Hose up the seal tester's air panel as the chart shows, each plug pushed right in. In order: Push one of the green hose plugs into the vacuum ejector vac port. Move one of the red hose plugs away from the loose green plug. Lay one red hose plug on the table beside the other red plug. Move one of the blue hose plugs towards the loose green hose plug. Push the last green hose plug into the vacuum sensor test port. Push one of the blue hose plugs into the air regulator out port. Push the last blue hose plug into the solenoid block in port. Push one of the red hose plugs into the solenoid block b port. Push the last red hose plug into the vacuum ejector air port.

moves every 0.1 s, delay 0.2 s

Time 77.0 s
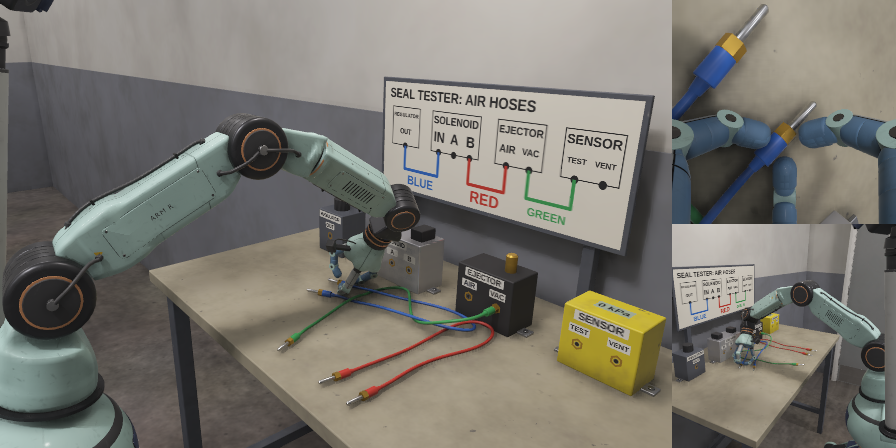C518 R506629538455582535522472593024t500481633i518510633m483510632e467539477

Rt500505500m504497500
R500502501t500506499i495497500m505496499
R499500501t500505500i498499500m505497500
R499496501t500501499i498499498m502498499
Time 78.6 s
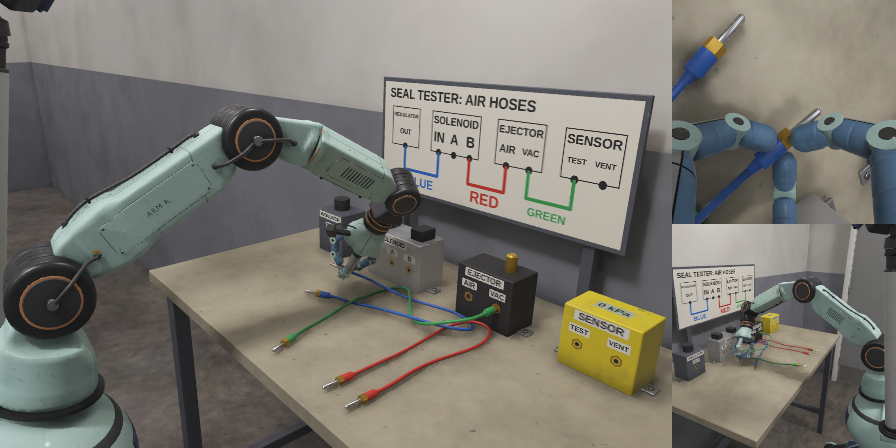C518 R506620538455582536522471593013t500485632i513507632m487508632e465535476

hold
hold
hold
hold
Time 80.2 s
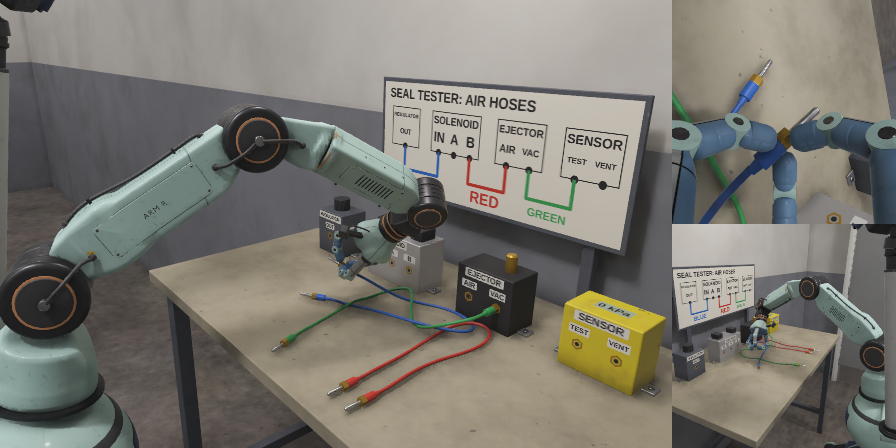C518 R505610519439567542522463590013t500485632i513506632m487508632e469533465

R499502453498495498500
R499505458496496494500
R498509462494497491500
R498512466492497489500
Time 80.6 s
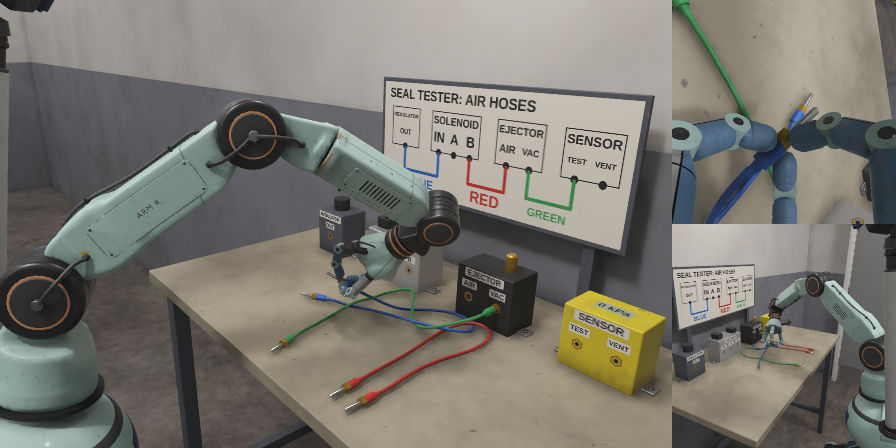C518 R505610496436566539516462591013t500485632i513506632m487508632e470530456

R499514471492496488500
R499516475494497490500
R499518480496497494500
R500519486
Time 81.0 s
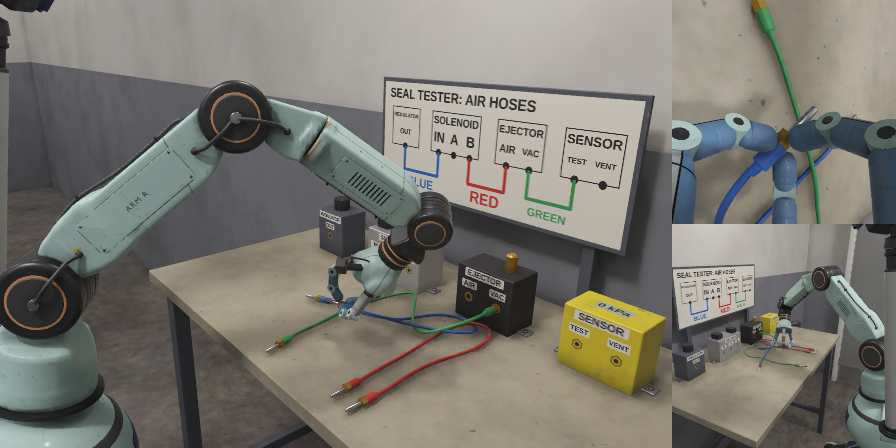C518 R505615480445578530506468595013t500486632i513505631m487508632e465523452

R500518491499499499500
R500516495
R500513498i494498497m507493494
R500509499
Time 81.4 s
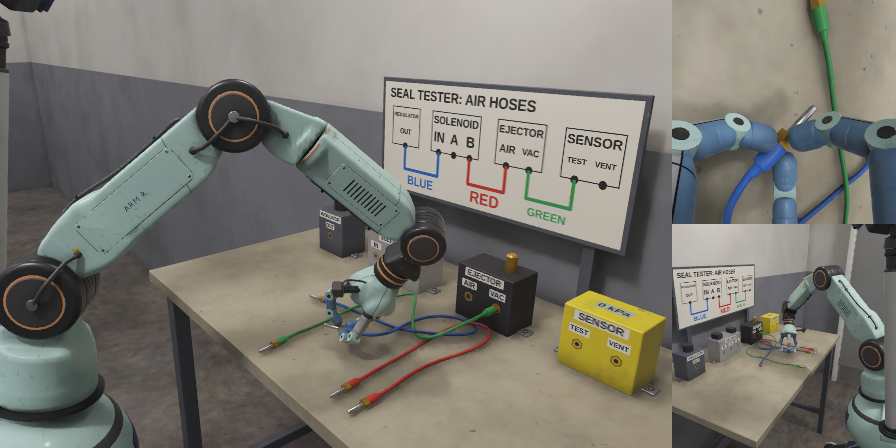C518 R505624473449582526502471596013t500486632i513505631m487508632e466523451

R500505500
R500503500
Ri494499497m505492495
Rt500505497i496500498m504493496
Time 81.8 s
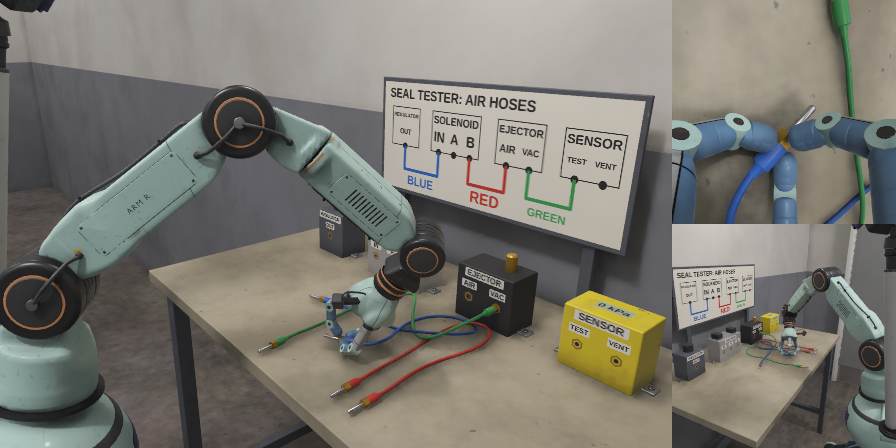C518 R505628473449582525502471596013t500486632i513505632m488508632e467525451

hold
Rt500503498i497500499m503495497
Rt500501499i499500500m501498499
Rt500499500i501500500m499501500
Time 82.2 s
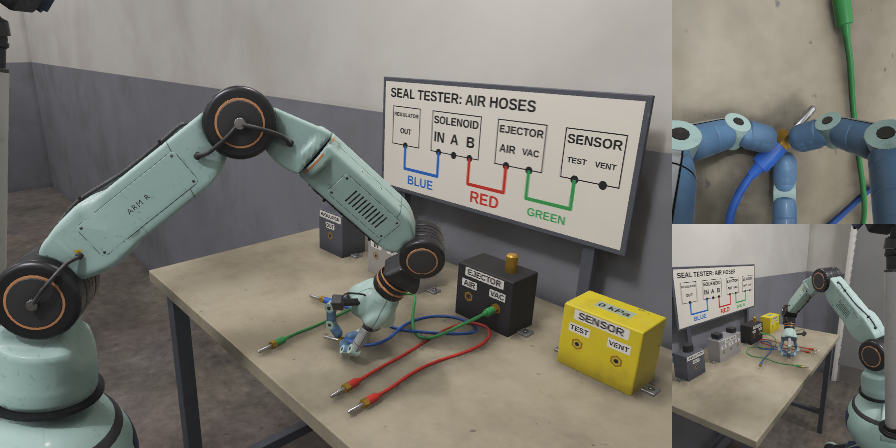C518 R505628473449582525502471596013t500486632i512505632m487508632e467525451

Rt500497500i503501500m497502500
Rt500495500i505502500m495502500
Rt500492500i507505500m492503500
Rt500493500m492503500
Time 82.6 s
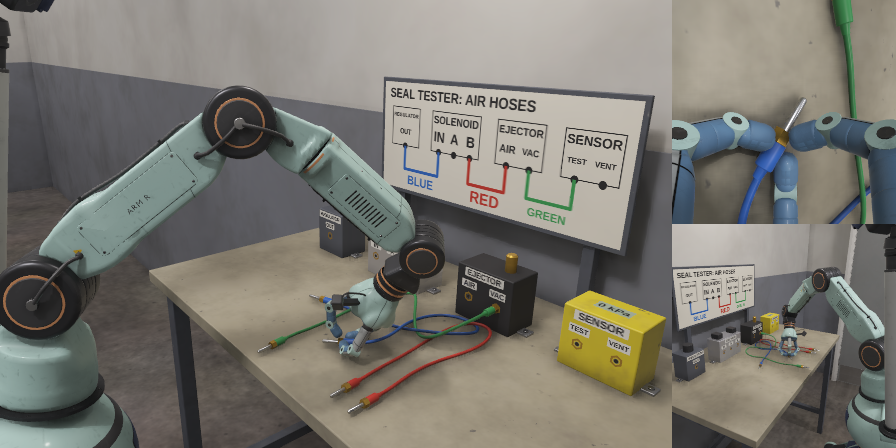C518 R505628473449582525502471596015t500484633i513506632m487510632e467525451

Rt500496500i503503501m493502500
Rt500499500m499500500
Rt500501500
Ri500501500m502499500
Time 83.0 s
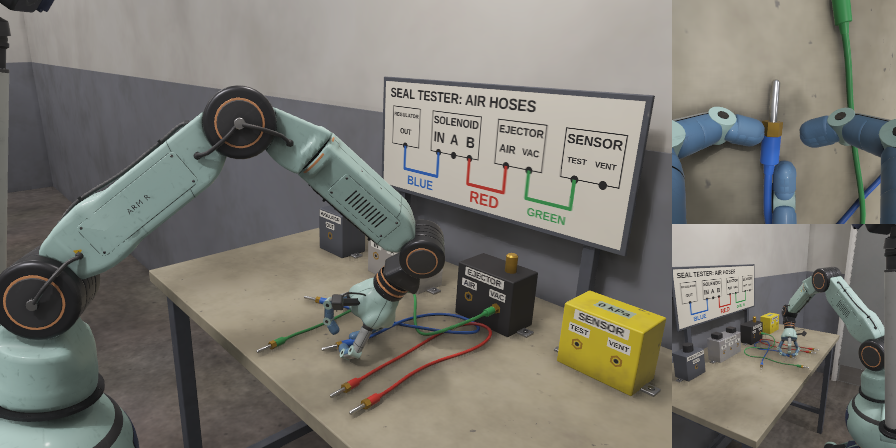C518 R505628473449582525502471596030t500476633i519510632m479512632e467525451

hold
Rt500501500
hold
hold
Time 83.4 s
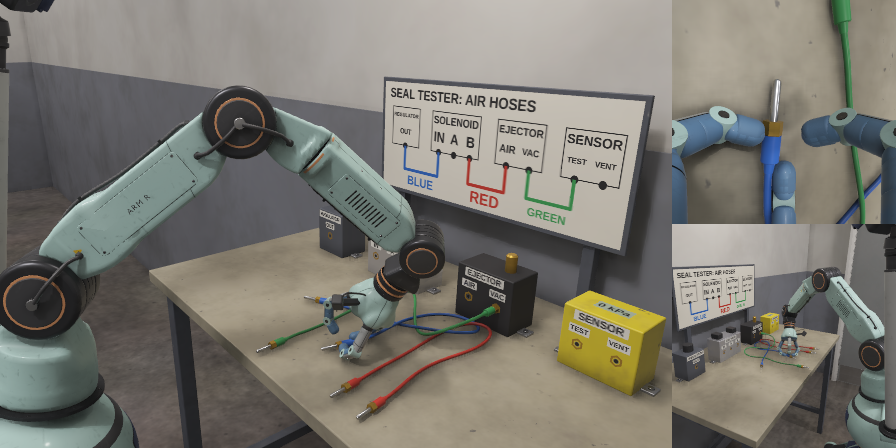C518 R505628473449582525502471596031t500476633i519511633m479512632e467525451

hold
hold
hold
hold
